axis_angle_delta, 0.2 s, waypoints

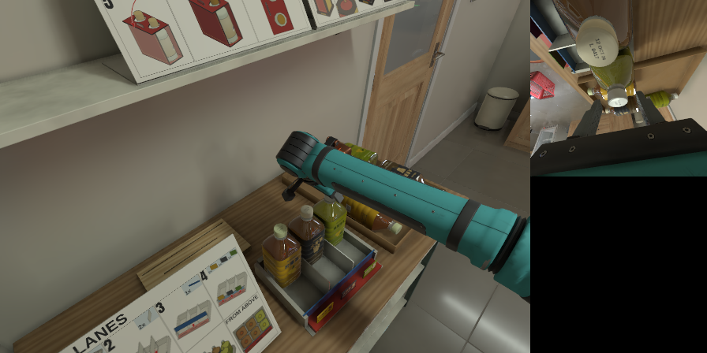R 564 -267 226, -18 -51 -84, 94 -33 0, 60. Camera 392 309 769, 43 -65 -63, -86 -50 -7

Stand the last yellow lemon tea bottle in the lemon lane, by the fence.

position: -0.5 -3.0 1.2; rotation: 0.00 0.01 1.00 11.0
